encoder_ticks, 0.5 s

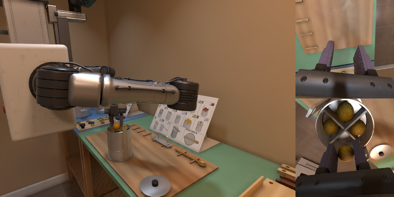R joints 81 19 -91 135 81 -94 60, 287 -19 1053, 0 0 -100, 83 -56 0, 33. L joints 89 70 -89 128 103 -78 -50, 379 264 1100, -9 -29 -95, -95 30 0, 42. Torso joints 490. Base. Camera -31 -741 1331, 55 81 -21, 82 -57 -3
2969,2260,1017,3580,2973,982,2725,33,3061,2844,1030,3509,3223,1157,1474,42,490,0,0,2048

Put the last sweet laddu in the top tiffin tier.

2931,2260,974,3564,2912,1003,2696,32,3061,2844,1030,3509,3223,1157,1474,42,490,0,0,2048
